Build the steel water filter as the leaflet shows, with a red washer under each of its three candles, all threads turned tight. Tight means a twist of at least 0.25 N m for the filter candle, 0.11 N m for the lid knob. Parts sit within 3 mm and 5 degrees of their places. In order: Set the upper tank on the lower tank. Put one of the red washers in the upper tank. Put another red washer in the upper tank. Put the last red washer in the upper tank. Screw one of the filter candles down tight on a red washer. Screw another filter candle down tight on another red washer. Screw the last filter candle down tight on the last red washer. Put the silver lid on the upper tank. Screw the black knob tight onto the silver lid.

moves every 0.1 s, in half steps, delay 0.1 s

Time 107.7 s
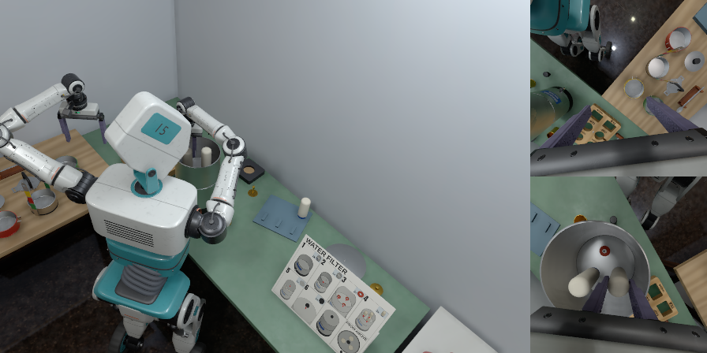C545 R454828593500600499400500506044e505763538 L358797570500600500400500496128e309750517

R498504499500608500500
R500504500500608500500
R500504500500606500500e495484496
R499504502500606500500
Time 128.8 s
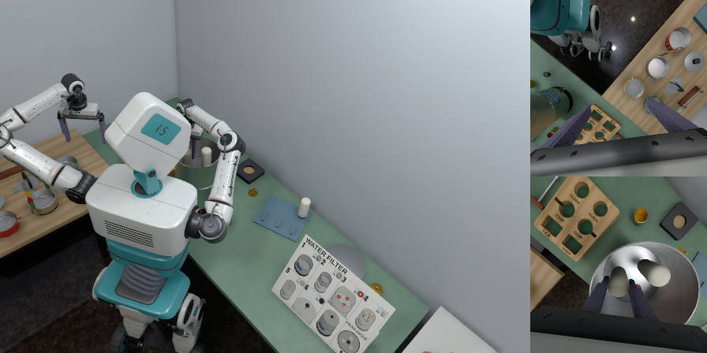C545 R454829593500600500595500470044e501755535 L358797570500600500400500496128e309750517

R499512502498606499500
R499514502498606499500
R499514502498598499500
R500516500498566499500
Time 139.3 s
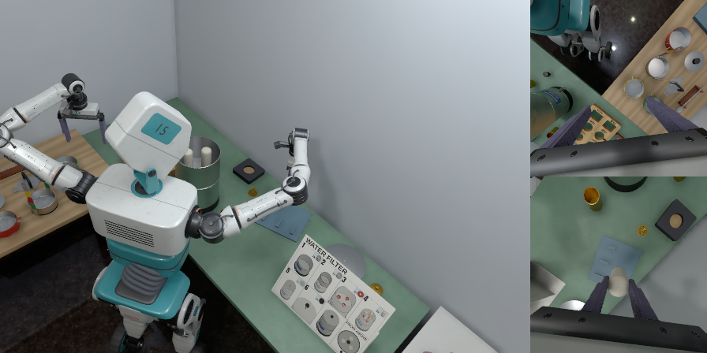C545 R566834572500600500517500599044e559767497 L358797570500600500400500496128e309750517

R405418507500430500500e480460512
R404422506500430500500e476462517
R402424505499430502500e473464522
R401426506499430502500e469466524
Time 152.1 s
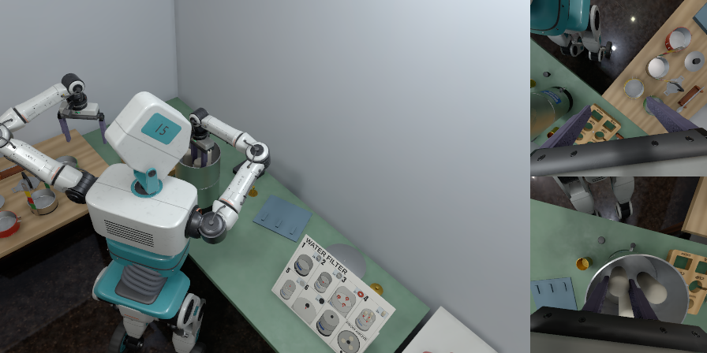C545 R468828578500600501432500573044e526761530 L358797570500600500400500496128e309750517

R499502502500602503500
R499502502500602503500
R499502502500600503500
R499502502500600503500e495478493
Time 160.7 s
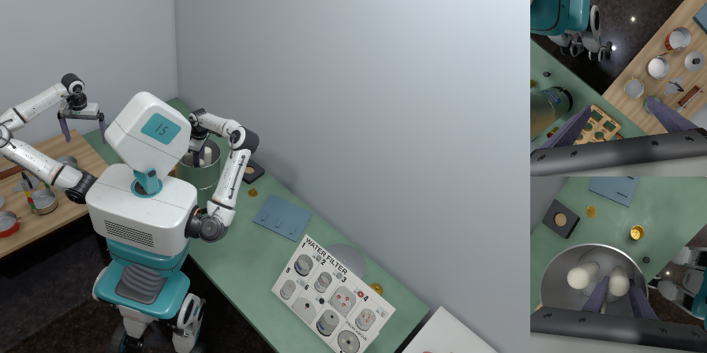C545 R468829578500600500473500404047e511737522 L358797570500600500400500496128e309750517

R500500500500492500500
R498498499501458498500
R500498500501420498500
R500500500500402500500
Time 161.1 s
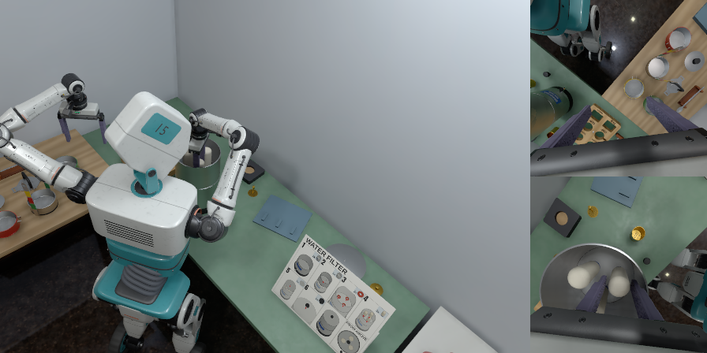C545 R468829578500600500484500401056e512738522 L358797570500600500400500496128e309750517

R500500500500398500500
R500500500500398500500e519520508
R500500500500400500500
R500500500500400500500
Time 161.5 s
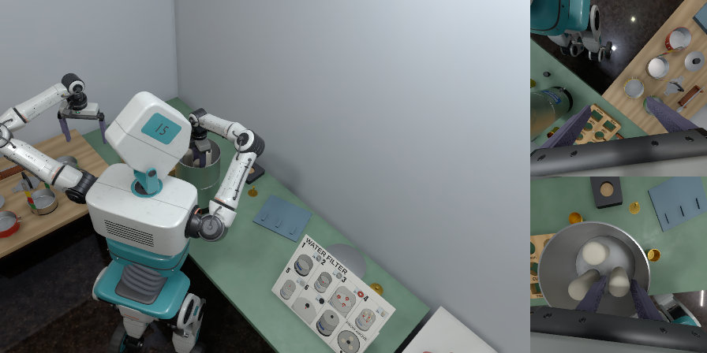C545 R468829578500600500556500417056e517743524 L358797570500600500400500496128e309750517

R500500500500400500500
R500500500500400500500
R500500500500398500500
R500500500500398500500e508516506
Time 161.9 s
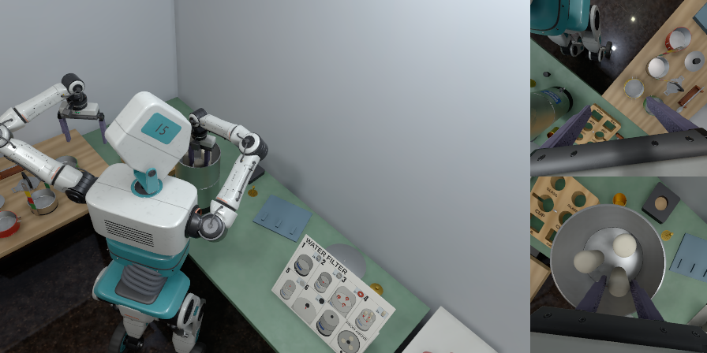C545 R468829578500600500598500479056e521748526 L358797570500600500400500496128e309750517

R500500500500400500500
R500500500500400500500
R500502500500400500500
R500500500500400500500
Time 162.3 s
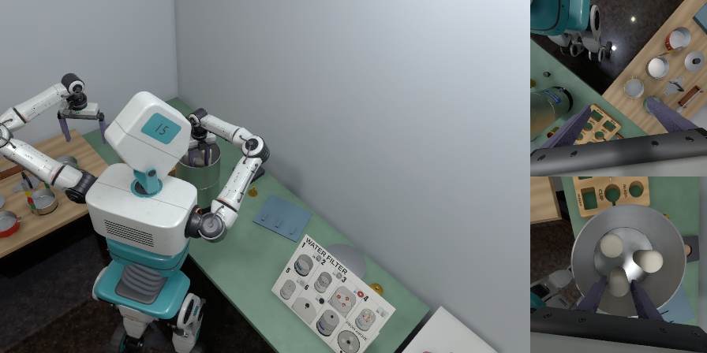C545 R468828578500600500585500553056e523752527 L358797570500600500400500496128e309750517

R500500500500398500500
R500500500500398500500e508516503
R500500500500400500500
R500500500500400500500
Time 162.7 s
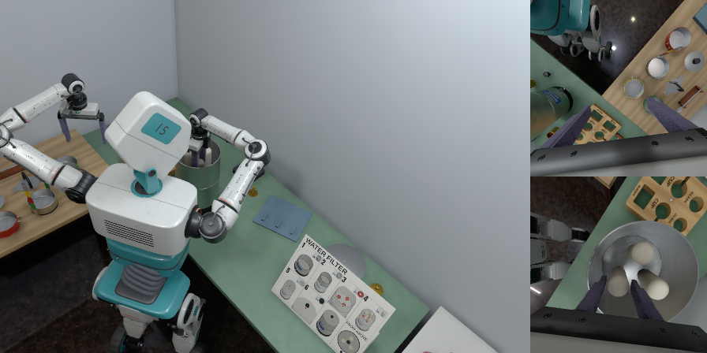C545 R468829578500600500525500597056e525757528 L358797570500600500400500496128e309750517

R500500500500400500500
R500500500500398500500
R500500500500398500500e503510502
R500502500501400498500
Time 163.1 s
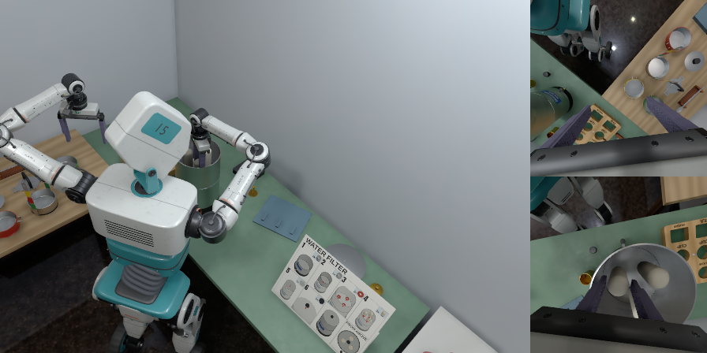C545 R468828578499600500451499587056e526761530 L358797570500600500400500496128e309750517

R500500500501406498500
R500500500500442500500
R502500501500480500500
hold
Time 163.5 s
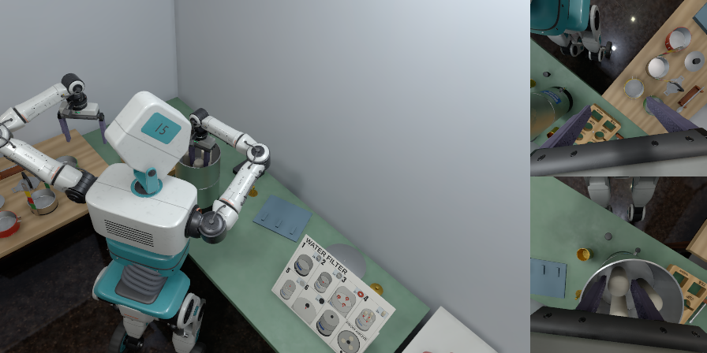C545 R468829578499600500409499542056e527763530 L358797570500600500400500496128e309750518

R498500499500500500481
hold
hold
hold
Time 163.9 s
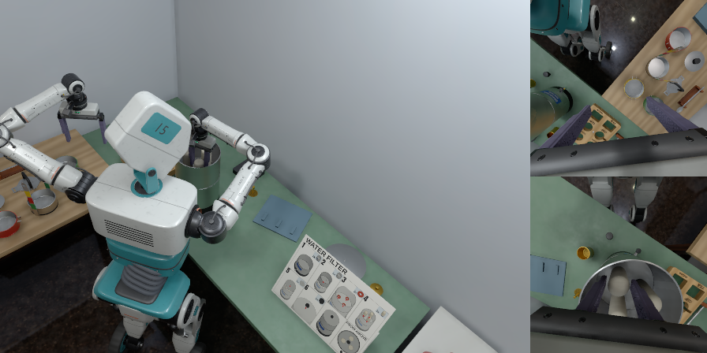C545 R468829578499600500408499540046e527763530 L358797570500600500400500496128e309750518

hold
hold
R500500500500544500492
R500502500500590500500
R500502500500604500500e497482495
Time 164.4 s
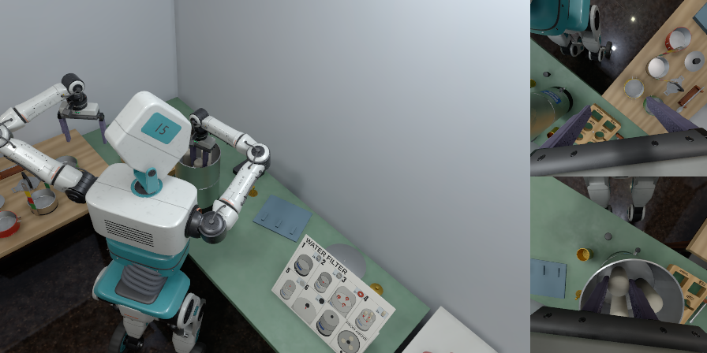C545 R468829578500600500414499552044e527763530 L358797570500600500400500496128e309750518

R500502500499604502500
R499504502499606502500
R499504502499606502500
R499504502500606503500e495480493
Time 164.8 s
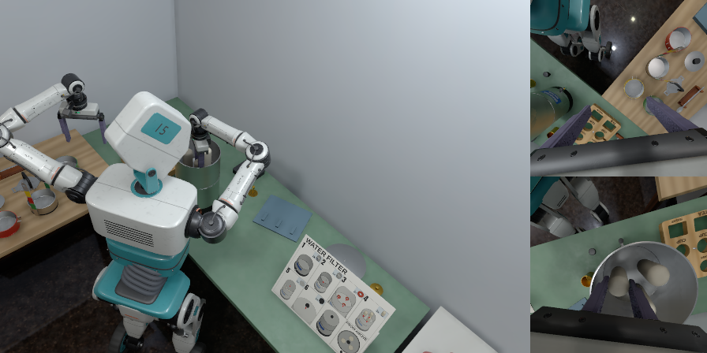C545 R468829578500600501477499597044e526760529 L358797570500600500400500496128e309750517

R499506502502606501500
R499506502502606501500
R500508503502606501500
R500508503502606501500
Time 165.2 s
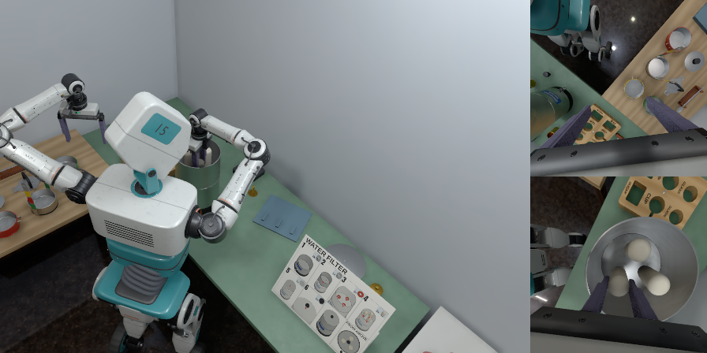C545 R468829578500600501554499584044e524755528 L358797570500600500400500496128e309750517

R500508503502606501500e492478494
R500510503502606501500e491476493
R500510503502606501500e489480494
R500510503502606501500e488480493
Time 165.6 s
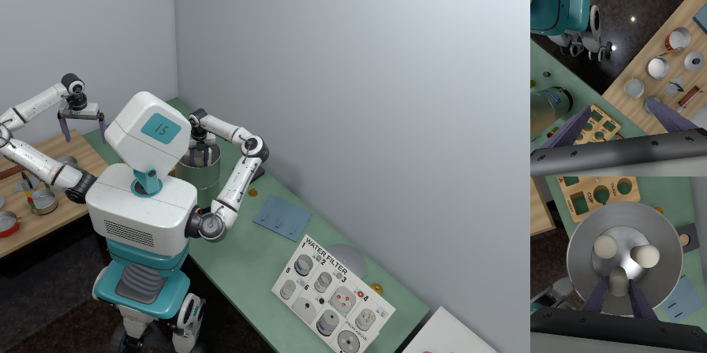C545 R468829578500600500598499521044e522750527 L358797570500600500400500496128e309750518

R500512503502606501500
R500512503502606501500
R500512503502604501500
R502514501502604501500
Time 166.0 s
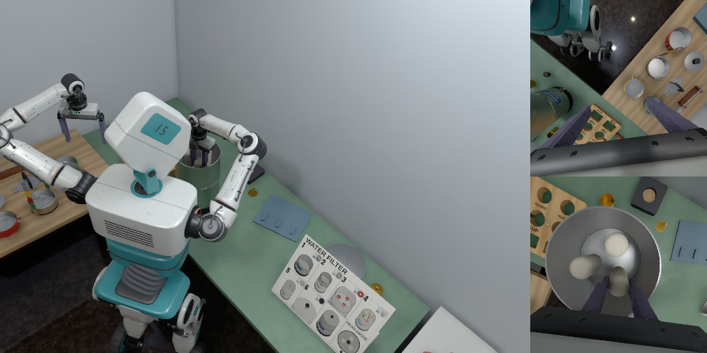C545 R468829578500600500583500444044e519746525 L358797570500600500400500496128e309750517

R502514501500600500500
R502516501500568500500
R502518501500532500500
R502518501500516500500
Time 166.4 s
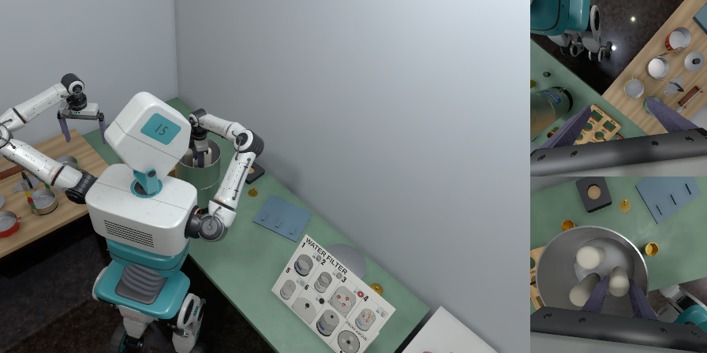C545 R468829578500600500530500405044e516742524 L358797570500600500400500496128e309750517

R502518501500512500500
R502518501500512500500e494496501
R502518501500512500500
R502518501500512500500
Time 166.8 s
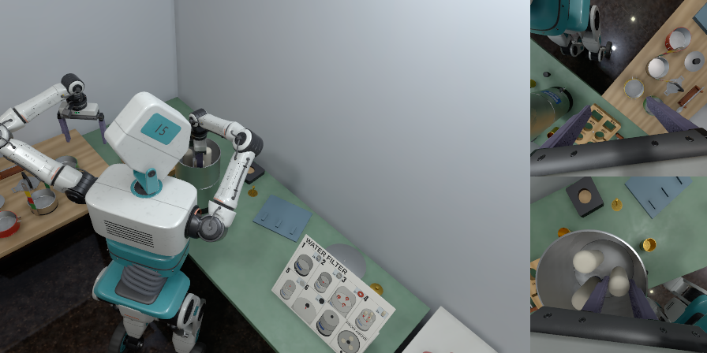C545 R468829578500600500519500402044e515741523 L358797569500600500400500496128e309750518

R502518501500512500500
R502518501500508500500
hold
R502518501500504500500
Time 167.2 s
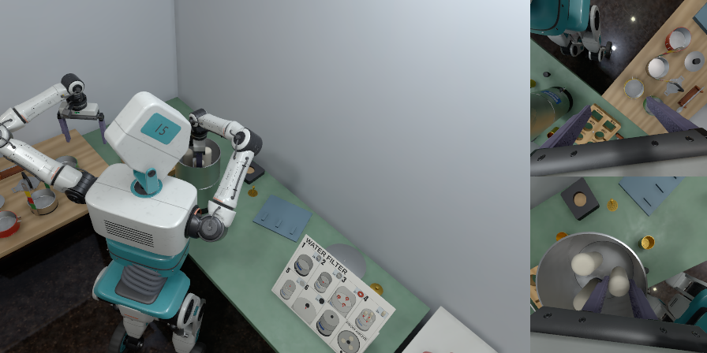C545 R468829578500600500513500401044e514740523 L358797569500600500400500496128e309750518

hold
hold
R500502503500500500500
hold
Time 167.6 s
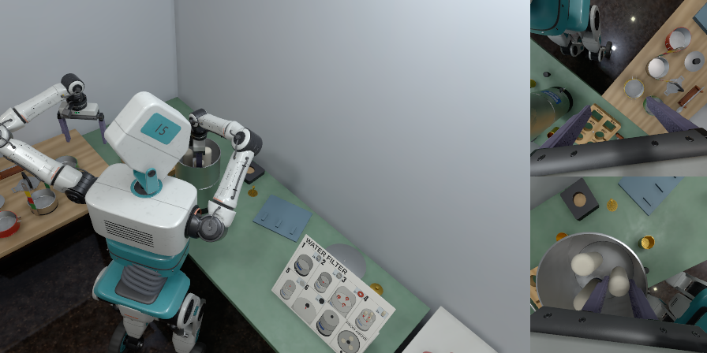C545 R468829578500600500512500401044e514740523 L358797570500600500400500496128e309750518

hold
hold
R500500500
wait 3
R500500500500500500512
hold
hold
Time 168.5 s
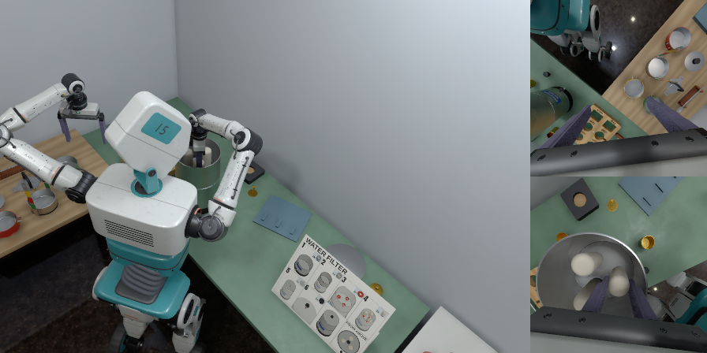C545 R468829578500600500512500401044e515740523 L358797570500600500400500496128e309750518

hold
hold
R500494500
R500484500500502500500
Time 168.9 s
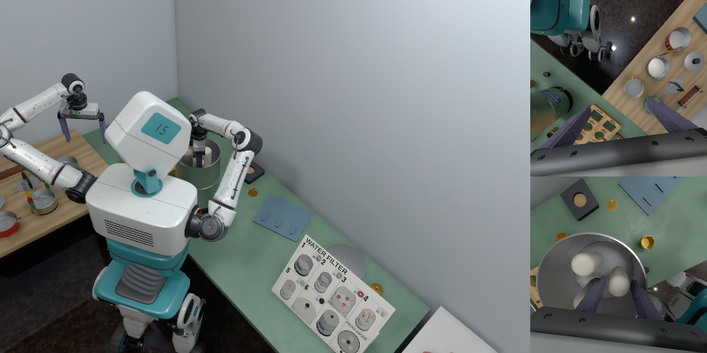C545 R468829578500600500512500401056e515740523 L358797570500600500400500496128e309750517

R502458501
R500430500
R506422499
R514434498
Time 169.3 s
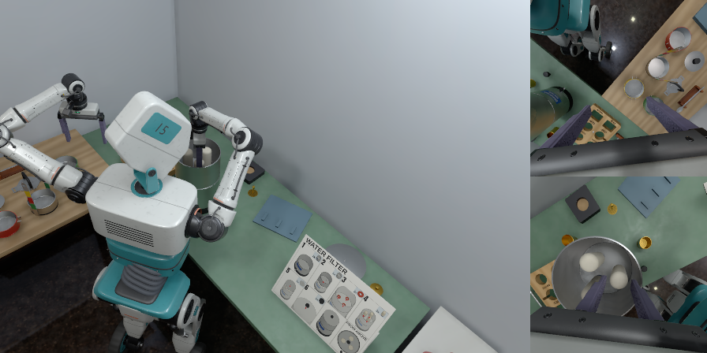C545 R468818578500600500511500401056e514737521 L358797570500600500400500496128e309750518

R537452496
R566468494
R595486489
R612502484
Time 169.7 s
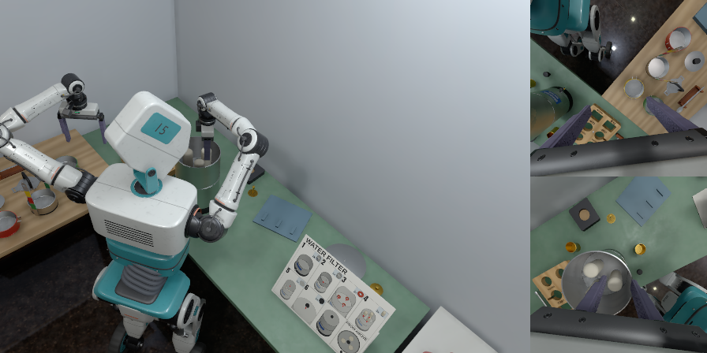C545 R479808577500600500511500401056e519734516 L358797570500600500400500496128e309750518

R619516482500500497500
R619524479498500496497
R615530476498500496500e571532459
R617534475e576546458
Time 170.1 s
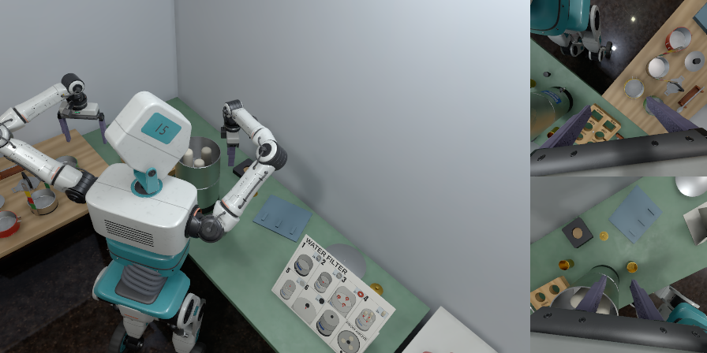C545 R505812573501600500511500401056e535737506 L358797570500600500400500496128e309750518

R615538473501500496497e570546453
R613538469501500496493e566552452
R610540467e560552450
R610542464500500497496e552554450
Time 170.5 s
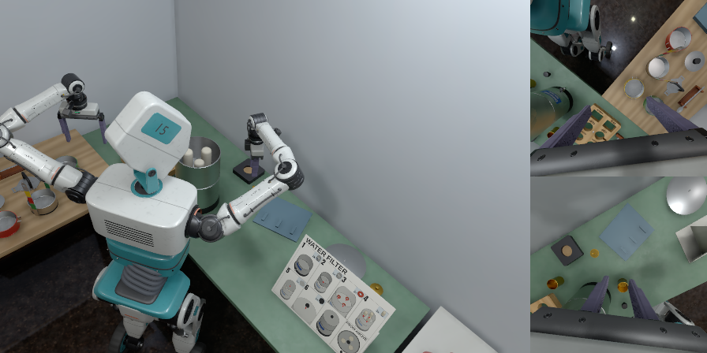C545 R530820566503600501511500401046e551748496 L358797570500600500400500496128e309750517

R609544461e545556449
R607546462501500496496
R606546459e534552448
R604546455498500496496e530554449
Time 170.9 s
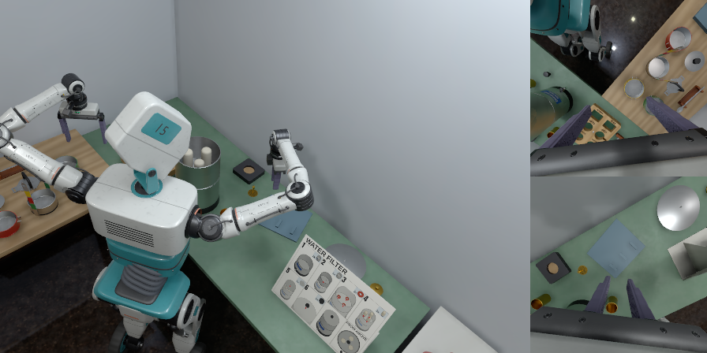C545 R553830558505600501512501401038e561760484 L358797570500600500400500496128e309751517

R603548454e521544450
R601550452501500496500
R600550451
R598550447500500497500
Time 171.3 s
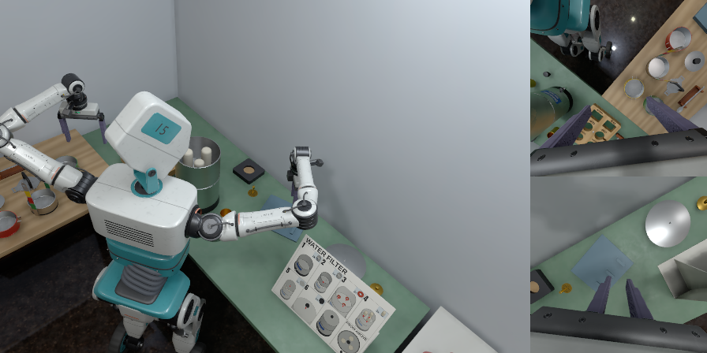C545 R576840547506600501512500401034e566770473 L358797570500600500400500496128e309750517

R598552447500500497500
R596554443501500496497
R594552442501500496500
R593552441
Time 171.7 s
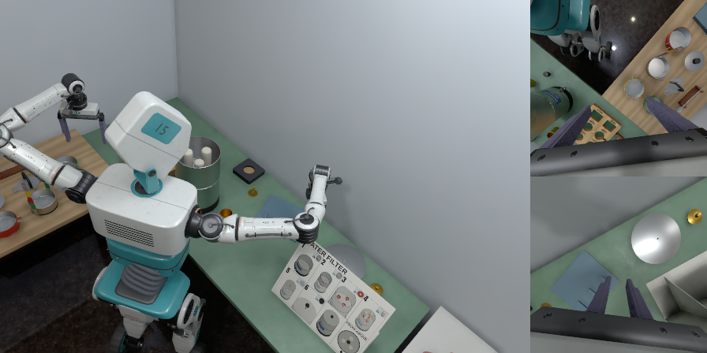C545 R597852535508600501512500401034e568777464 L358797570500600500400500496128e309750517

R591554439500500497500
R588558437499502494500
R585558437
R582558437
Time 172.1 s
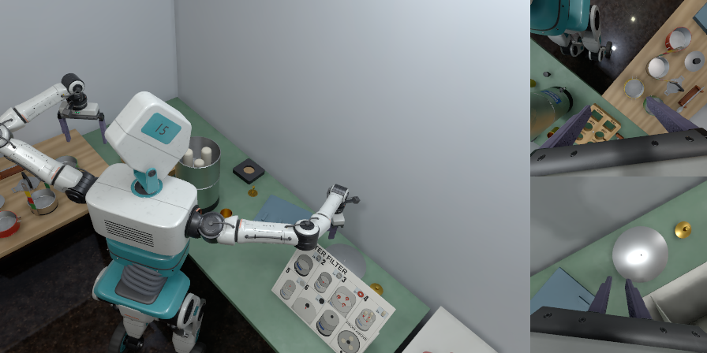C545 R617864521510600501511499401031e568782461 L358797570500600500400500496128e309750517

R575554444
R563548453
R546540465
R530532478
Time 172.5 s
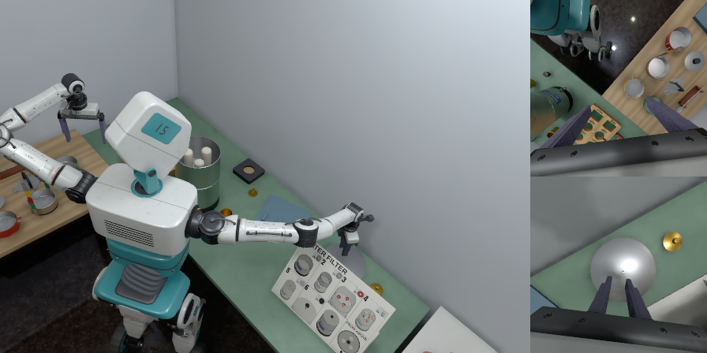C545 R632876509510599501511499401031e569785465 L358797570500600500400500496128e309750517

R516520490500500497500
hold
hold
hold
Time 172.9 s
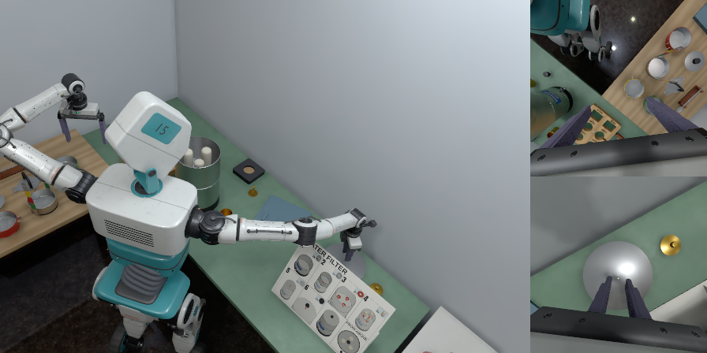C545 R635879507511599501511499401031e569787468 L358797570500600500400500496128e309750517

R500502500
R500514500
R502526501502498501500
R503534502
R504536501
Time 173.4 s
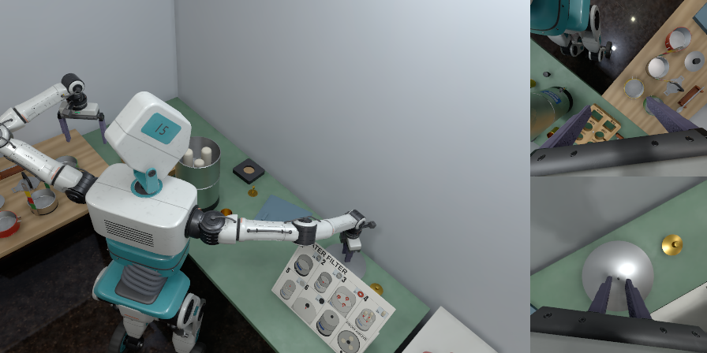C545 R635882508511599501512500401031e568789469 L358797570500600500400500496128e309750517

R503532500
R502522501
R502512501
hold
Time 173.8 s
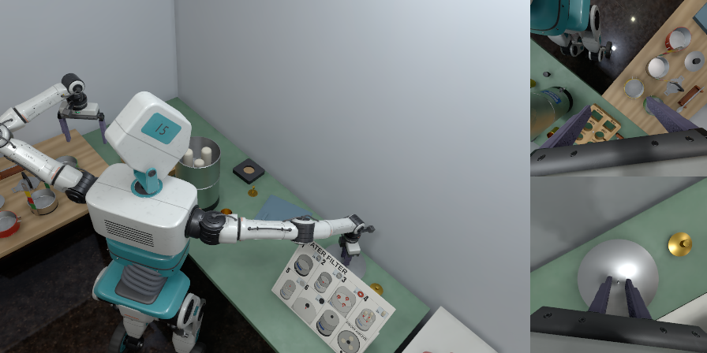C545 R636889508511599501512500401031e568793473 L358797570500600500400500496128e309750517

hold
R500500500500500500469
hold
hold
hold
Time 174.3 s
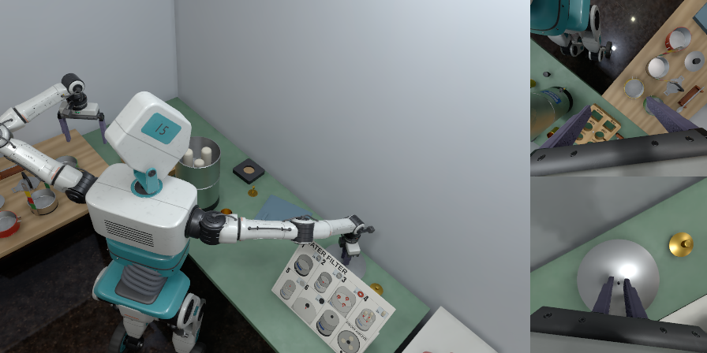C545 R636889508511599501512500401012e568793473 L358797570500600500400500496128e309750517

hold
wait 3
R497482500
R493460502
R480434512500498500500
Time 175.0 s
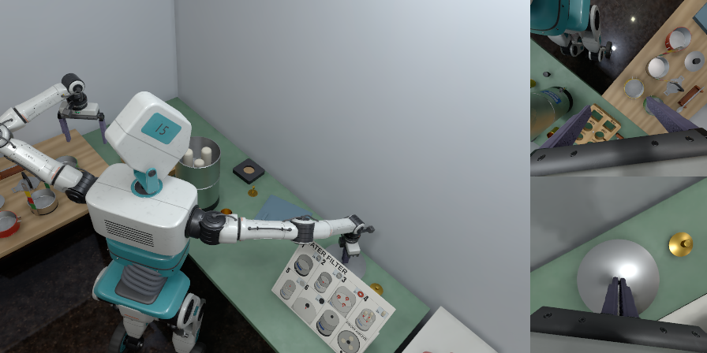C545 R636888508511599501512500401005e568792472 L358797570500600500400500496128e309750517

R463416527500496500500
R448410543499488502500
R438414553499480504500
R430420560499472504500
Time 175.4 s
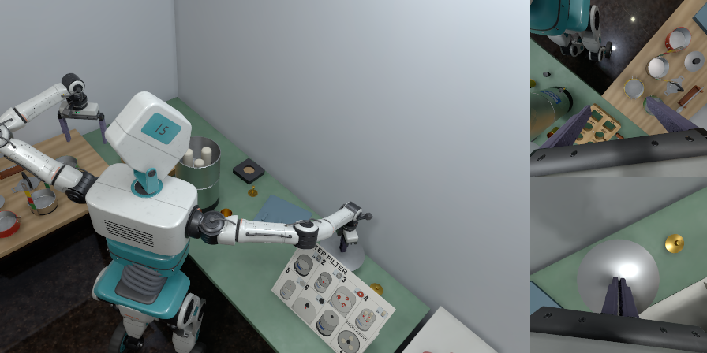C545 R628872513511599501516499401005e568785462 L358797570500600500400500496128e309750517

R423424562498466503500
R421428562498464503500
R419432564498464506500
R416436564498462506500
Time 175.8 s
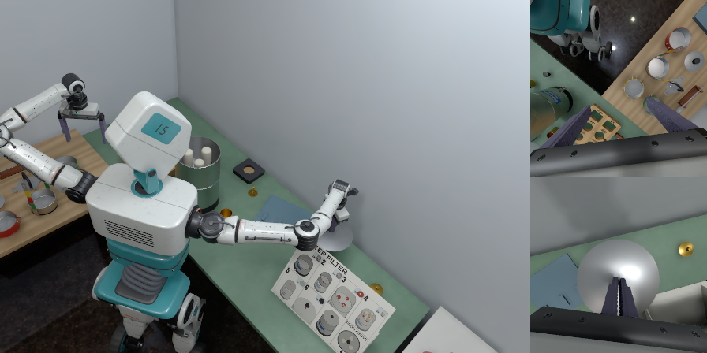C545 R612855526509600502539498408005e568782461 L358797570500600500400500496128e309750517

R414436564499460504500
R412438560499462504500
R410440559501462506500
R409442558501462506500
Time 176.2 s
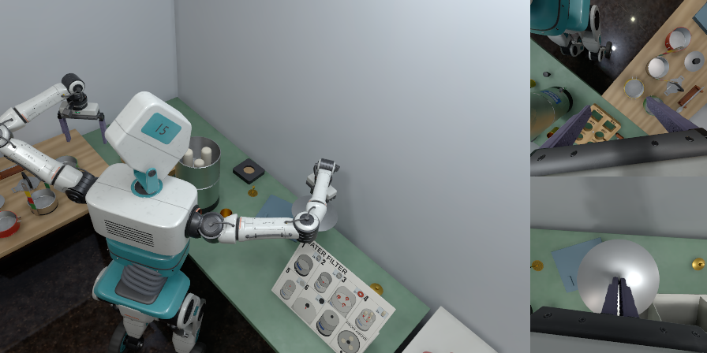C545 R594841540505600503564499423005e568777467 L358797570500600500400500496128e309750517

R407444557499462504500
R404444554500462503500e489462547
R402446553502462504500
R402446550502462504500
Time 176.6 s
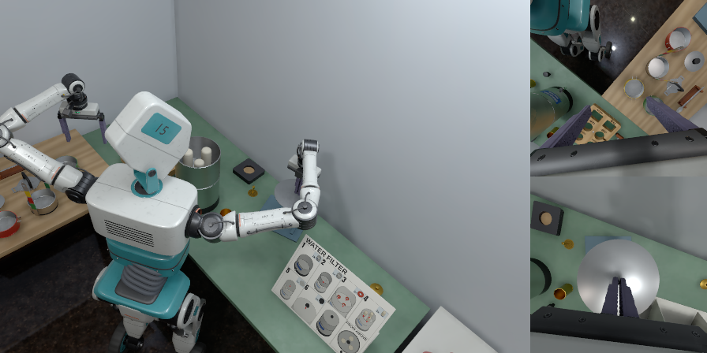C545 R573829553501600503584501445005e566771476 L358797570500600500400500496128e309750517

R400450549502462504500
R399452548502462504500
R396452545502462504500
R395454542502462504500
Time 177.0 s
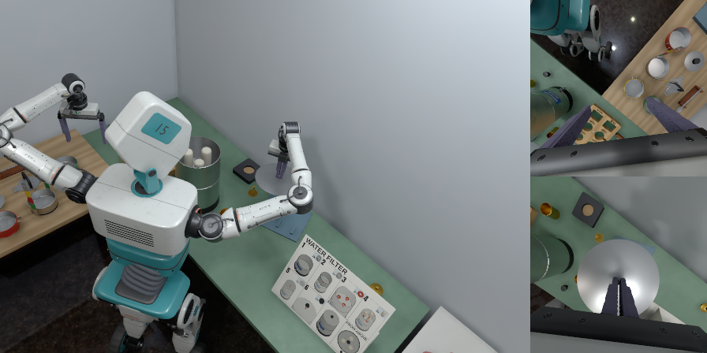C545 R551818563498600504596504472005e562765487 L358797570500600500400500496128e309750517

R394456541503462502500e465466554
R391458539503464502500e461466553
R390460536505464504500e458472553
R389464535505462504500e456478552
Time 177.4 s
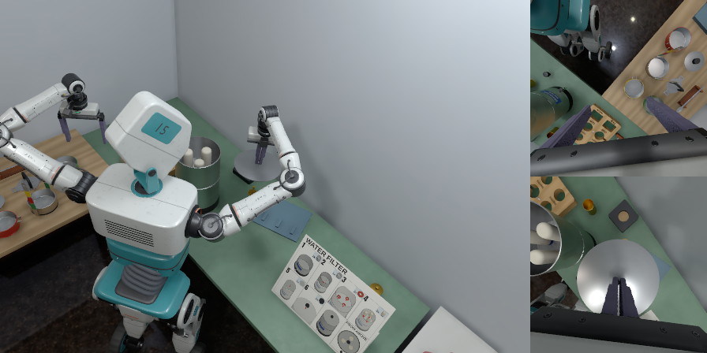C545 R528808572495600505600505500005e555758500 L358797570500600500400500496128e309750518

R388466532505462504500e451478553
R385470529505464504500e448478550
R382476527505466504500
R383486525503472502500
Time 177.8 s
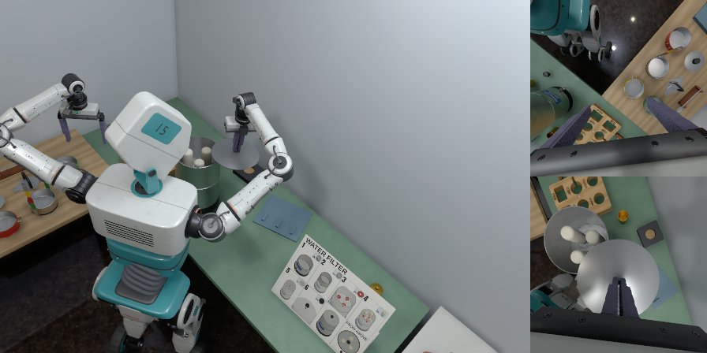C545 R503801579491599505596507528005e544753511 L358797570500600500400500496128e309750517

R389498522503478502500
R405514517503486502500
R426526513502492501500
R455530508
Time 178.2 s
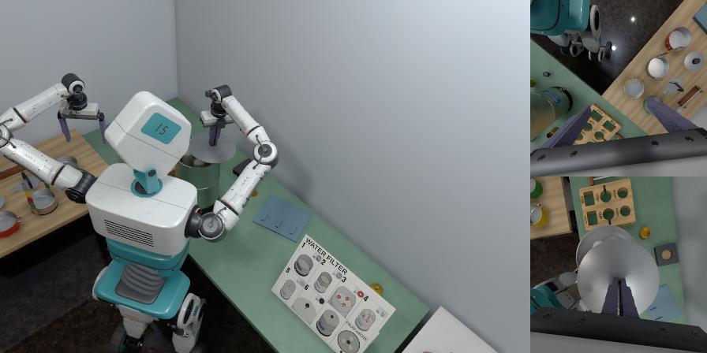C545 R479801584488599506589508545005e531751522 L358797570500600500400500496128e309750517

R478528505502498501500
R492518501
hold
hold
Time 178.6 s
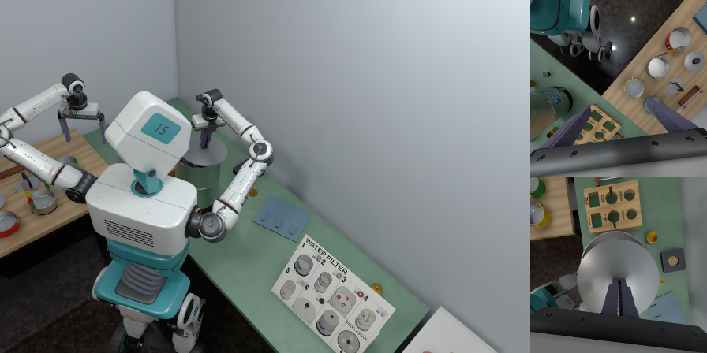C545 R472807585488599506588508547005e528753525 L358797570500600500400500496128e309750517

R491500505
R481500511
R473502515
R470504515498502499500
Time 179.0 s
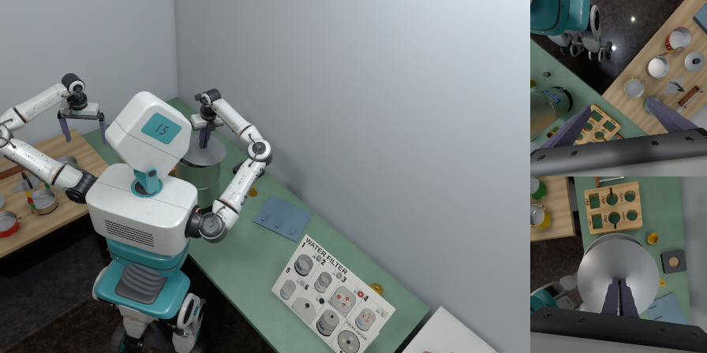C545 R470807587488599506588508547005e526753526 L358797570500600500400500496128e309750517

R477506513
R484508508500500500500
R492508504
R499508502
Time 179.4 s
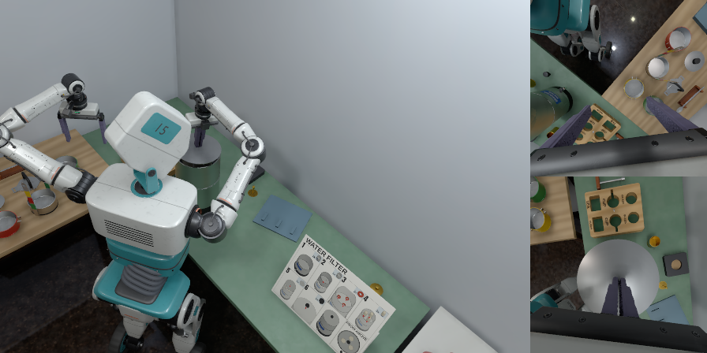C545 R465808589489599505588508546005e521754529 L358797570500600500400500496128e309750517

R500510500
R502510501
R503506502501500498500
R504504501
